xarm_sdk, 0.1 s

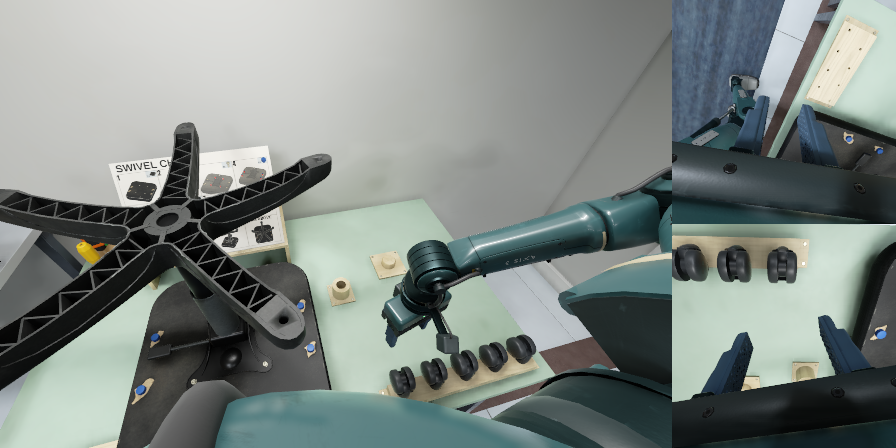R 287 -257 231, 0 0 -100, -10 99 -1, 66. L 198 473 335, 0 0 -100, 100 0 0, 30. Base. Head -22 44. Camera 105 -31 766, 67 -28 -69, -38 -92 0
right.set_servo_cartesian([286.6, -257.5, 231.3, -179.7, 0.2, -174.2])
right.set_gripper_position(511)
left.set_servo_cartesian([197.5, 472.8, 335.5, 179.9, 0.0, 90.0])
left.set_gripper_position(230)
base.move(0.0, 0.0, 0.0)
head.move(-22.4, 43.7)

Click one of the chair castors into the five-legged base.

right.set_servo_cartesian([269.4, -257.8, 180.1, -179.7, 0.3, -180.8])
left.set_servo_cartesian([197.7, 472.6, 335.5, 179.9, -0.1, 90.0])
base.move(0.1, 0.1, 0.0)
head.move(-22.3, 43.8)
